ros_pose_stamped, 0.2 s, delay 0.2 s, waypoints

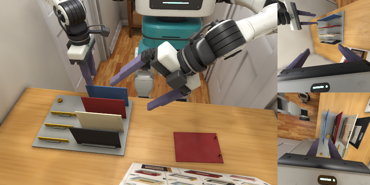R 401 -310 173, 0 0 -100, 100 -3 0, 40. L 568 -123 287, 0 -72 -70, -1 70 -72, 128. Base. Camera 902 -75 686, -65 -7 -76, -8 100 -2
right_pose: {position: {x: 0.4006, y: -0.3096, z: 0.1729}, orientation: {x: -0.717, y: -0.697, z: -0.002, w: 0.000}}
right_gripper: {position: 0.0403}
left_pose: {position: {x: 0.5679, y: -0.1227, z: 0.2873}, orientation: {x: 0.003, y: -0.921, z: 0.390, w: 0.001}}
left_gripper: {position: 0.1280}
base: {forward: 0.0000, left: 0.0000, turn_left: 0.000}

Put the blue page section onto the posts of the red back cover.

right_pose: {position: {x: 0.4016, y: -0.3081, z: 0.1431}, orientation: {x: -0.717, y: -0.697, z: -0.002, w: 0.000}}
left_pose: {position: {x: 0.5676, y: -0.1229, z: 0.2875}, orientation: {x: 0.002, y: -0.921, z: 0.390, w: 0.000}}
base: {forward: -0.0001, left: 0.0001, turn_left: 0.000}
